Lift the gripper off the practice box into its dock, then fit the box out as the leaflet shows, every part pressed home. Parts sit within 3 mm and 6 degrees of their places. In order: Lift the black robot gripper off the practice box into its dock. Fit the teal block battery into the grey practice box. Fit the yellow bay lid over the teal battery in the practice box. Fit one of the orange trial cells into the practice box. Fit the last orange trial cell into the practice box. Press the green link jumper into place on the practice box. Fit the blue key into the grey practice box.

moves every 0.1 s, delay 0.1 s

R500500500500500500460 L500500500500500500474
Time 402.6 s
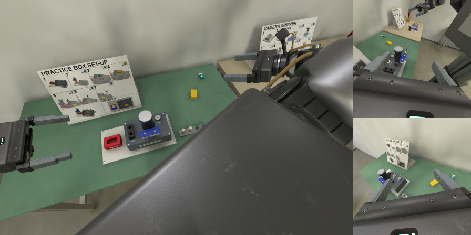C558 R544589354421542544549501587110e611499317 L425592290587532538541498409110e358587202 E459558

R499504505500500500460 L504500504499498501500
R498510512499501499460 L510499509498496503500
R497519522498502499460 L519499519495492507500
R496527532496502498469 L526501528492488510500
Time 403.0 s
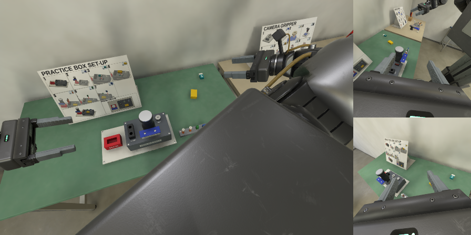C558 R544592358421543544549501587071e612501319 L427592292584535541544498410084e358587204 E459558

R495535541495503498500 L533504536489485512500
R494539546495504497500 L536508540487482514500
R493541548495504497500 L538513542486480515500
R493541548495504496500 L537517540486479516500e527461578
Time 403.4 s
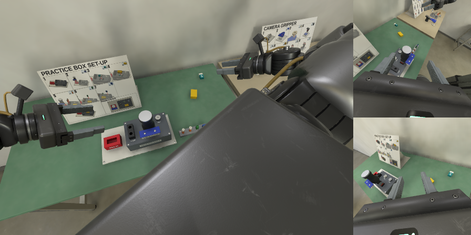C558 R541606374424548544553505585046e612512329 L441594306566556550563494423084e361583223 E459558

R494541547495505496500 L536521536485479515500e531446575
R494541548495505496500 L534524532485478515500e540433573
R495540548494506496500 L531529529485477514500e551434567
R495540548494506495500 L529534526484476513500e564446563
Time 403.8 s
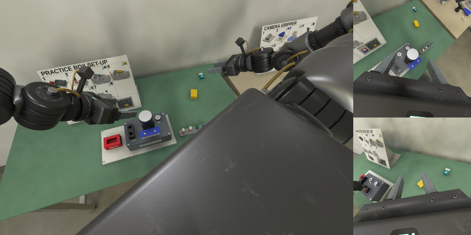C558 R538623393429555545558508581046e612529338 L455603321537577552584495446084e374563254 E459558

R495540549494507495500 L524536521485477511500e567460552
R495541549493508495500 L518536514488480508500e558476537
R496539550492509494500 L511528508492486505500e540487522
R497538549491510493500 L505521502496493502500e522494511
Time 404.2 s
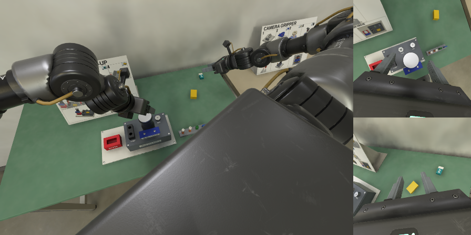C558 R536639413437563546566512574046e610551343 L464617329512589544596500474084e398546274 E459558

R498538550489514491500 L501512500498497500500
R499539550488518489500 L498508499
R501537546486522487500
R504535538486525485500 L499502500
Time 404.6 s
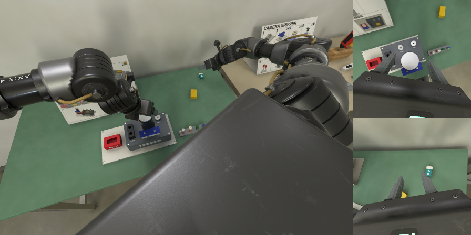C558 R536657436458579546584513553046e592579353 L465622329510591541598500478084e404546277 E459558

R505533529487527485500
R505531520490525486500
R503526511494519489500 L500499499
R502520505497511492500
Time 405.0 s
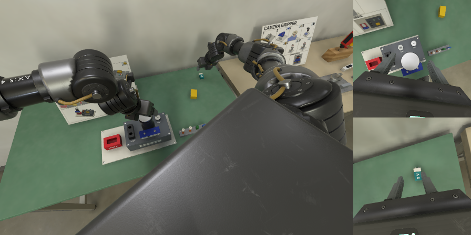C558 R538669444485589542597505525046e573585360 L465622329510591541598500478084e404546277 E459558

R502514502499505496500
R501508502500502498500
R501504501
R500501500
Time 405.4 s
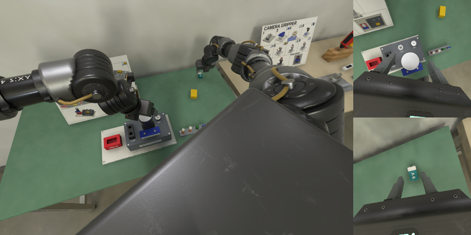C558 R538674446493591541598500518046e561588362 L465622329510591541598500478084e404546277 E459558

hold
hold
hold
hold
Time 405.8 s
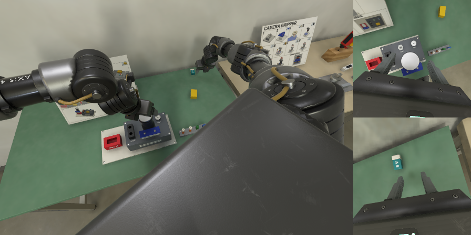C558 R538674446493591542598500518046e562588362 L465622329510590541597500478084e404546277 E459558

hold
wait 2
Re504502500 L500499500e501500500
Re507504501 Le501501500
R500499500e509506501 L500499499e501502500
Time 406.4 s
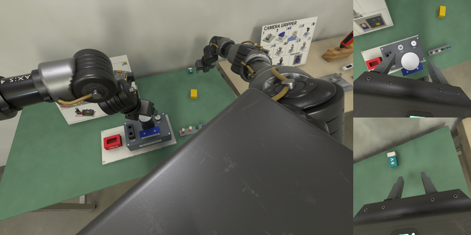C558 R538673446493591542598500518046e562588362 L465621329510590541598500478084e404545277 E459558

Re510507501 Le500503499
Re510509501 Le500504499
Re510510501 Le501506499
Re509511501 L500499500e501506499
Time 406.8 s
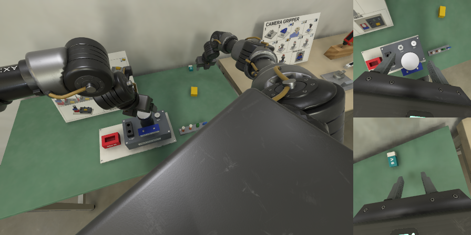C558 R538666446493591542598500518046e567584363 L465614329510590541598500478084e404540276 E459558

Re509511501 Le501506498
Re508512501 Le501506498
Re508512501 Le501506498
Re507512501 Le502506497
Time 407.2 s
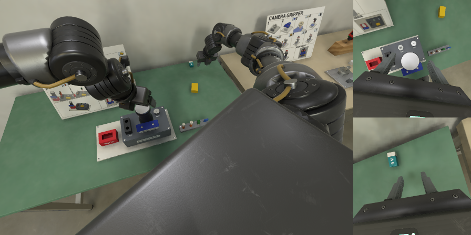C558 R538658446493591542598500518046e570580363 L465606329510590541598500478084e404534276 E459558

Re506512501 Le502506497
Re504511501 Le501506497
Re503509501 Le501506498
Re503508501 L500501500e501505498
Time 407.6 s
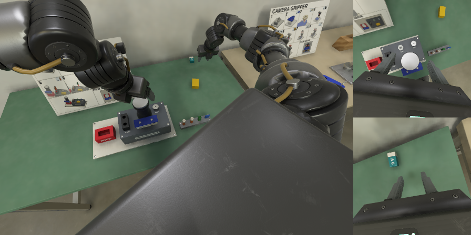C558 R538649446493591542598500518046e572576363 L465597329510590541598500478084e404528275 E459558

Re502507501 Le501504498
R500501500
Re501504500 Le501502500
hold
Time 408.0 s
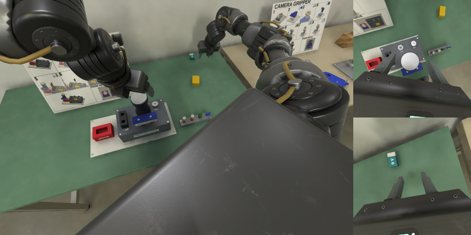C558 R538645446493591542598500518046e573574364 L465592329510590541598500478084e405525274 E459558

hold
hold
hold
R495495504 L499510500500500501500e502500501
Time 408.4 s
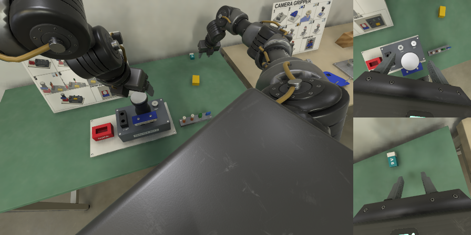C558 R538644446493591542598500518046e573574364 L465592329510590541598500478084e405524274 E459558

R490490509500501500500 L498519500e500500500
R482487517 L498524500e501505502
R477488522500502500500 L498523500
R474495523501502501500 L499519500
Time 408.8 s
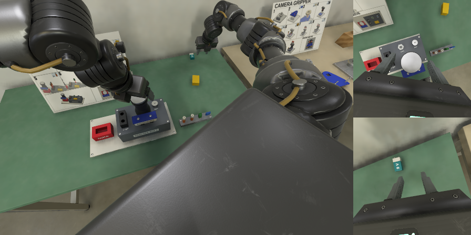C558 R534640451493591542599500517046e567573366 L464599329509591541598501478084e405525274 E459558

R478504520 L499514500
R487510512 L500509499
R494510506 L501505499500500500460
R499508502 L501502499500500500460
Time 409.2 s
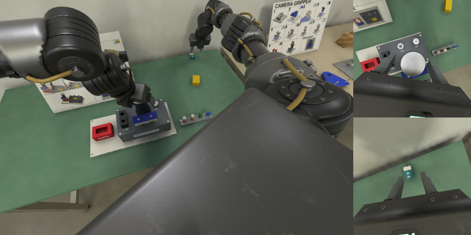C558 R527643457493590542599501515046e549570370 L464604329509591541598500478084e405529275 E459558

R499505500 L500500500500500500460
L499500500500500500460
R500501500 L499500500500500500460
L500500500501500500490
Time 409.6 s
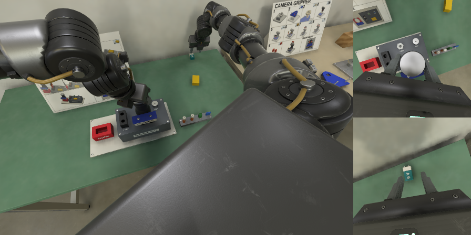C558 R526644458493590543599501515046e548571370 L464604329509591541597500478057e405529275 E459558

R500500500 L499500500500500500490
L499500500500500500490
hold
hold
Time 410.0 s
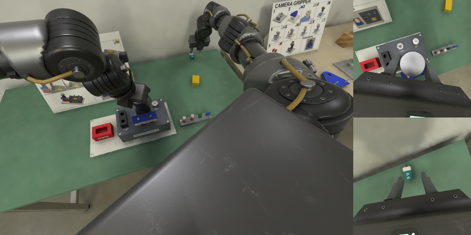C558 R526644458493590543599501515046e548571370 L464604329509591541597500478057e405530275 E459558

hold
hold
R494504505 L500494499
R490506512502500500500e459493502 L500487499
R486512509e461497499 L497479500
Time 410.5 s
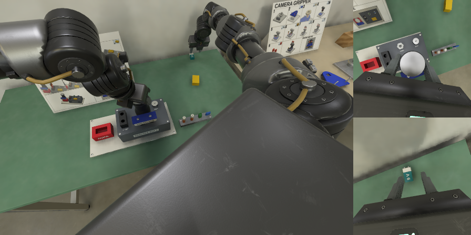C558 R525645459493590543599501515046e545570370 L464604329509591541597501478057e404529275 E459558

R489519503e487512497 L491474499
R495520500e502521495 L482469496
R501515500499500500500e505517496 L472471494500500500500
R501508500e501511497 L460477494
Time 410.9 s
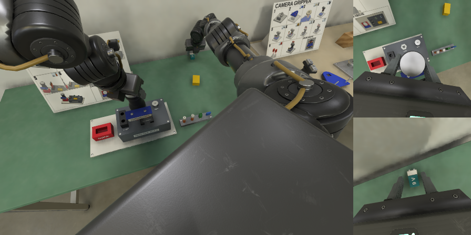C558 R522652461493590544599500515046e537573369 L459594329509591541597501478057e402524272 E459558

R499505499500500500460 L452485493
R498502499501500499460 L449492492
R499500499501500500460 L450498492500500500500
R501499499500500500470 L452506491
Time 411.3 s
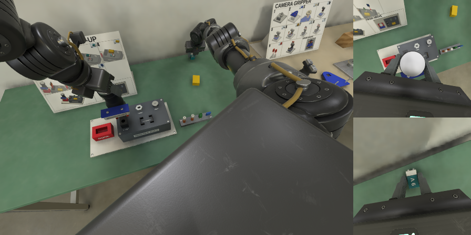C558 R522654461493590543599500515026e538576368 L441590326509591541598500478057e390521263 E459558

L454512492
L457519492
L460524492
L468528493501500500500
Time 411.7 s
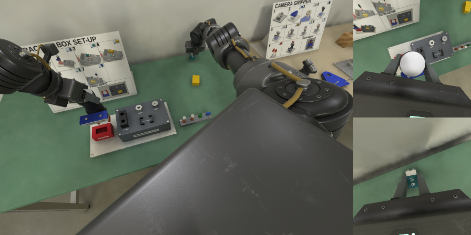C558 R522654461493590543599500515025e537576368 L423597323509591540597500478057e376527253 E459558

L478528495
L488523497
L496516498
L500509498
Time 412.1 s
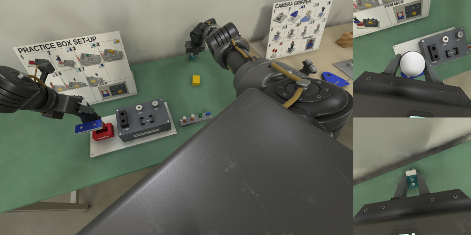C558 R522654461493590543599500515025e538576368 L414609322509591541597501478057e370537248 E459558

L501505498
R500499499 L501501499
hold
hold
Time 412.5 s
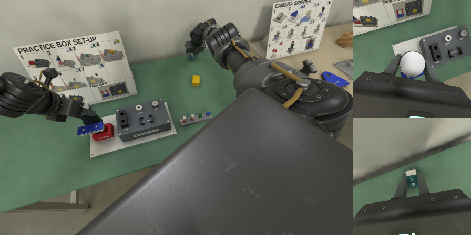C558 R522654461493590543599500515025e537576368 L414612322509591541597501478057e369540248 E459558

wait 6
R501499499 L501496498
hold
hold
hold
L501497498
L503499498
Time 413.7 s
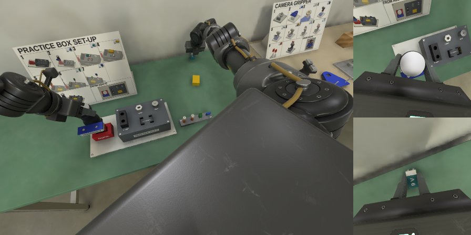C558 R522654461493590543599500515025e537576368 L414612322509591541597501478057e369540248 E459558

L503502498
L502503498
L500501499
L500499499
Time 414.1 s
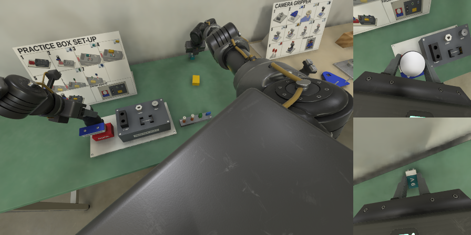C558 R522654461493590543599500515025e537576368 L415613322509591541597501478057e369541248 E459558

hold
hold
hold
L501500498e500500500
L501504498e500501500
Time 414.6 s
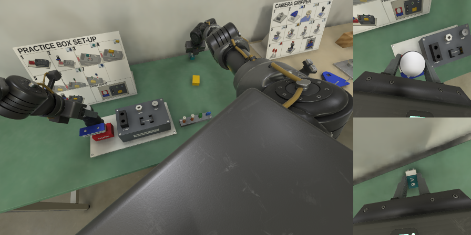C558 R522654461493590543599500515025e537576368 L415614322509591541597501478057e369541248 E459558

L501507498e499503499
L500506499e499504499
L500505499e500505501
L501503499e499503499
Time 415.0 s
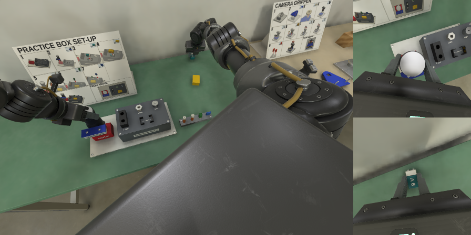C558 R522653461493590543599500515025e538576368 L415617322509591541597501477057e369542248 E459558

L500501499e499501499
R501499499 L500501498e500503500
Le499503499
L500502499
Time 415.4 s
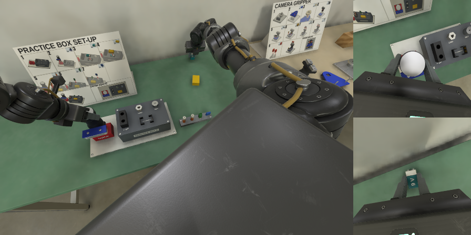C558 R522654461493590543599500515025e537576368 L415618322509590542597501477057e369544248 E459558

hold
hold
L500497499
hold
hold
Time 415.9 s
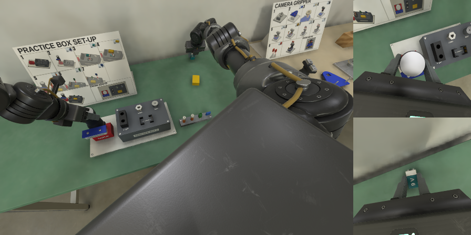C558 R522654461493590543599500515025e538576368 L415618322509591541597501477057e369544248 E459558

hold
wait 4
R500499499
L500499499500500500515
hold
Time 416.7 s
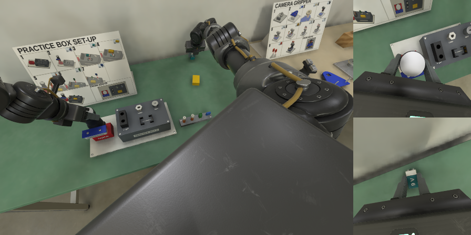C558 R522654461493590543599500515025e538576368 L415618322509591541597500478057e369544248 E459558

hold
hold
R500498500 L500500499
R500492500e509505499 L500494500
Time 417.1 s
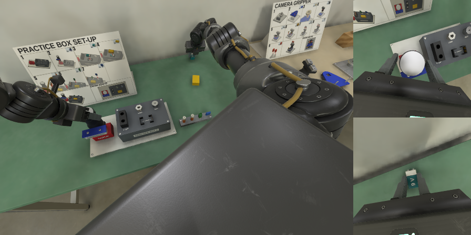C558 R522653461493590543599500515025e537576368 L415618322509591541597501478072e369544249 E459558

R500485498e518508498 L501486500
R501483492e527512496 L501475499
R500484484500501501500e532515494 L499467497
R499485475 L491467489500499500500
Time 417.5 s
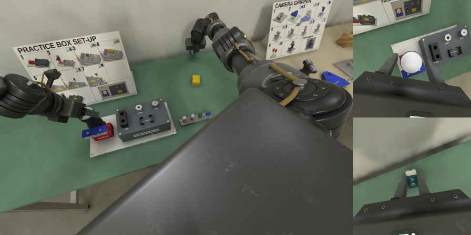C558 R522648459494590544599500515025e544579368 L415611322509591541597500478072e369540248 E459558

R498485467500502500500 L482471479501497500460
R498485460500503500500 L471478466501494500460
R497484456500504500500 L464483458501492500460
R498486457500504500500 L460489453500490500461
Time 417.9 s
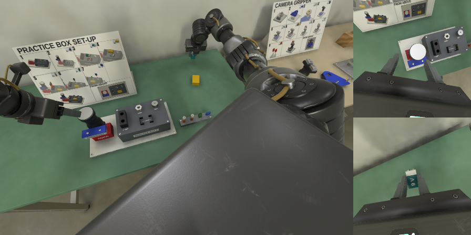C558 R521642445495589545599500511025e558587363 L406600312506590543599501483059e364532239 E459558

R497487462500505500500e513505494 L459492453500489500500
R497489470500504501500e518485502 L462497456500488500500
R498491475499504501500e522470507 L464500460500488500500
R499493474498504500500e520464509 L464503459500487500500
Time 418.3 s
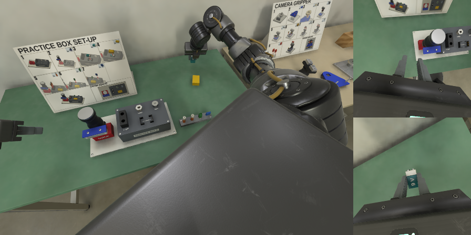C558 R520637431497589546600500506025e565589360 L391597294500590544600501499027e355531218 E459558

R498492472499504500500e517464508 L461504456500485500500
R497491469499505500500e515464507 L458506453500484500500
R497490467499505501500e510462507 L457507451500484500500e497500441
R496489468499506501500e504460508 L458507451500486500500e500500439
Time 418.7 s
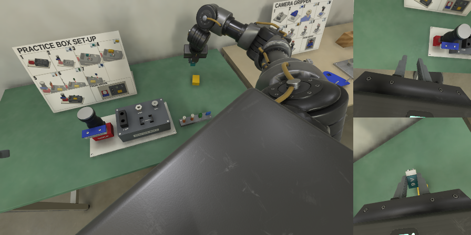C558 R519634420500589546600500499025e573575363 L375599276491590544598501519027e351534197 E459558

R496490468499507500500e498460508 L458505452500487500500e504506440
R495490468499507500500e492461508 L461503455500490500500e507511446
R494489468499507500500e487460508 L463502458500492500500
R493488467499508500500 L469501464500494500500
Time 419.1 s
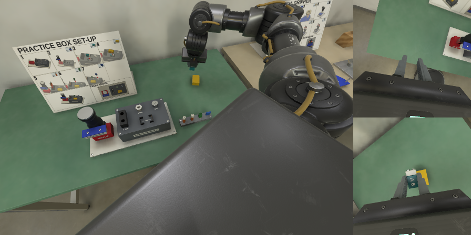C558 R517630405504589545599501489025e572556367 L357601255484589542593500536027e353537168 E459558

R492487464499509500500 L477500473500496501500
R491487462499510500500e466455507 L485500483500497501500
R490487462500511500500e460452505 L491500490
R488486460500513500500e453454503 L495500495
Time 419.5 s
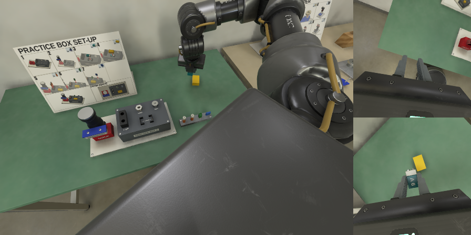C558 R514626392509589544598501478025e564544369 L350602247481589541592500540027e356540160 E459558

R487486459499514500500e446455498
R484485457499515500500e437453493
R481485456499516500500e430451485
R477485454499519500500e427458480
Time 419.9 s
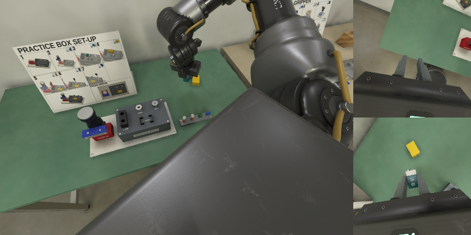C558 R508620373517589541591502458025e537521367 L349601246481589541591501540027e356540158 E459558

R473486451499521500500e427465474
R468489449499523500500e429472470
R463491449499524500500e434482468
R458495450499525500500e441493470
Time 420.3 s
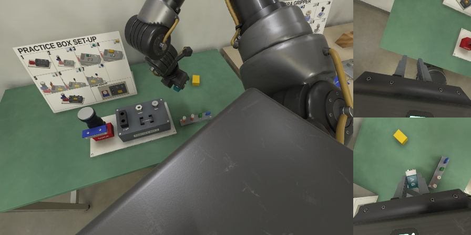C558 R496616354529589534573502432025e509510357 L350602246481589541591501540027e356540158 E459558

R454500451498526500500e447503473
R450507454498526501500e450511475
R448513459499524501500
R452519465499521501500 L500500500
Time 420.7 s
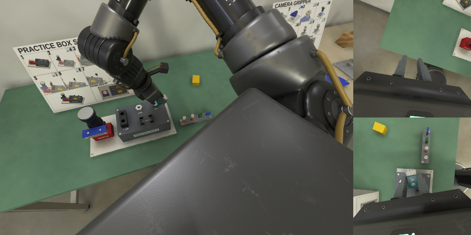C558 R477618336539590521545501411025e488514346 L349602246481589541591501540027e356540158 E459558

R461524473499516500500
R473524483499511500500
R485522491
R494516497500502501500
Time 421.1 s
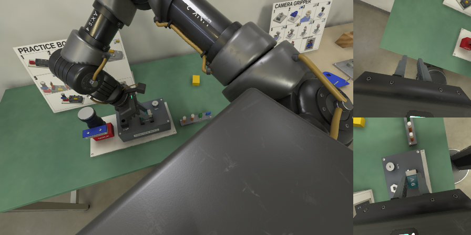C558 R466626328542590513530500405025e479523342 L350602246481589541591500540027e356540158 E459558

R499510499
R500504500
hold
hold
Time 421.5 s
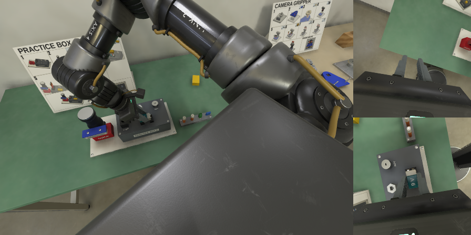C558 R465630327542590513529500404025e476527342 L349602246481589541591500540027e356540158 E459558

hold
hold
hold
hold
R500500500
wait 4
R500501501 L500500501
hold
hold
hold
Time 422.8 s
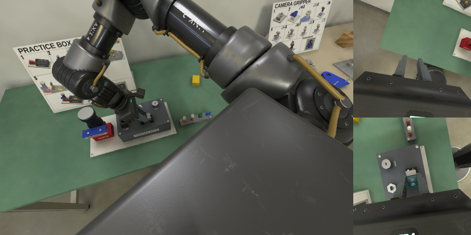C558 R465630328542590513530500404025e476527342 L349602247481589541591500540027e356540158 E459558

hold
R502501500
R503502500
R502504500
R501505500
R500504500
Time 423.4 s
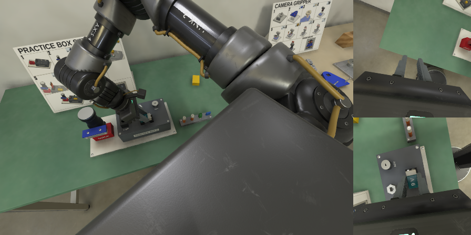C558 R466631328542590513530500404025e477528342 L349602247481589541591500540027e356540158 E459558

hold
hold
hold
R501503500
R501506500
